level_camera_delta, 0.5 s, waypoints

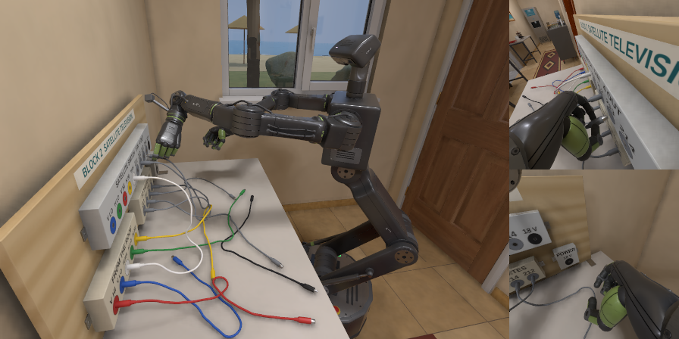R -178 417 1005, -39 77 -50, -79 0 62, 10, tips 17 29 106, 17 64 108, 6 43 74, -10 40 66, -22 39 60. L -328 375 799, -42 90 -9, -20 0 98, 1, tips 19 -35 106, 20 -57 108, 7 -45 62, -10 -43 55, -22 -42 50. Base. Camera 574, 1 45 89, 100 -3 0

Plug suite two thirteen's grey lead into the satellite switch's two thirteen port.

R500500500500500500501t500500500i500500500m500500499r500500500l500500500 L491501496500500500499t502493497i501508495m500501500r500499500l501502502 B500500500
